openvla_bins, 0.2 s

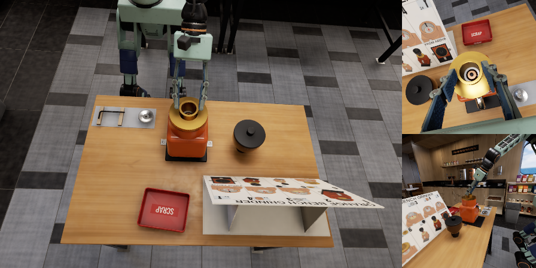R -33 -93 713, -8 89 44, -100 -6 -6, 56. Base. Camera 850, 8 -46 -89

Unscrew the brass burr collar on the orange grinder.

130 114 133 127 133 136 29 128 128 128
